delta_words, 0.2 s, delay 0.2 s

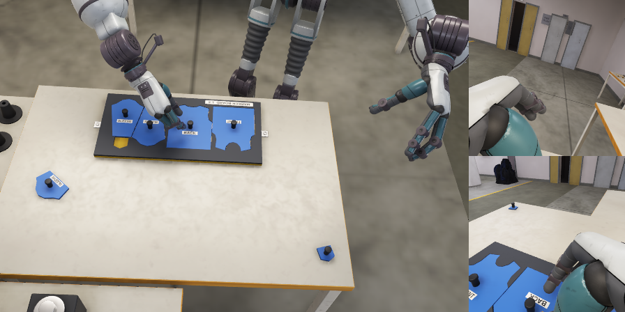R -87 1028 863, 51 85 11, 23 -1 -97, 17, tips 21 32 153, 23 84 155, 9 55 88. L 416 773 646, -67 66 -33, -37 10 93, 119, tips 21 13 152, 30 -130 154, 6 -130 154. Camera 1089, 6 81 58, 100 -7 0

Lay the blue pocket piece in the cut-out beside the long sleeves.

R left 8 up 7 near 2 tipaway 0 open 1t500500500i500500500m500500504 L right 0
